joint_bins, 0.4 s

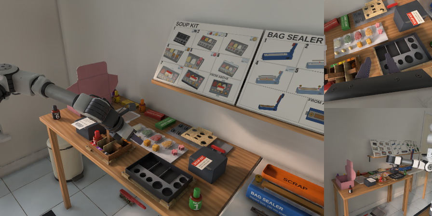R joints -42 99 96 130 127 64 104, 709 -205 157, 59 -28 -76, -42 -91 1, 42. Torso joints 638. Base. Camera 68 -587 660, 82 35 -44, 41 -91 3

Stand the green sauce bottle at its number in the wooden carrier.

189 124 129 105 115 164 93 96 128 128 128 128
